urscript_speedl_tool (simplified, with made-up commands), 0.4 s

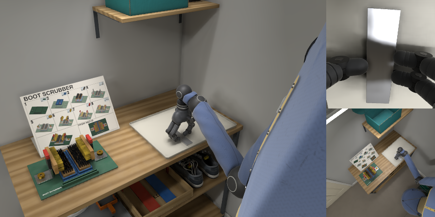R 100 893 1196, -2 100 -1, -81 -2 -59, 32, tips 0 -29 159, 15 26 160, -15 26 160. Base. Camera 901, 0 52 86, 100 -1 0

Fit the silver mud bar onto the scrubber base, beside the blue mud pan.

speedl(in_tool([-0.002, 0.000, -0.012, 0.00, 0.00, 0.00]), a=5)
rq_move(226)
set_thumb([0.000, 0.003, 0.000])
set_index([0.000, 0.000, 0.000])
set_middle([0.000, -0.004, 0.000])
set_base([0.000, 0.000, 0.000])
